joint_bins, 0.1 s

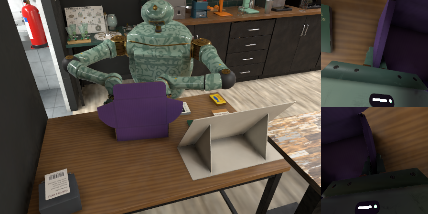R joints 100 40 -94 113 92 -89 86, 548 -137 40, 33 9 -94, 28 -96 0, 12. L joints 99 28 -97 120 98 -110 145, 479 91 20, 30 8 -95, 28 -96 0, 9. Torso joints 192. Base. Camera 1403 230 739, -82 -15 -55, -17 99 -1

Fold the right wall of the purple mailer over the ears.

126 128 128 127 125 130 127 21 128 128 128 128 128 128 128 16 128 128 128 128
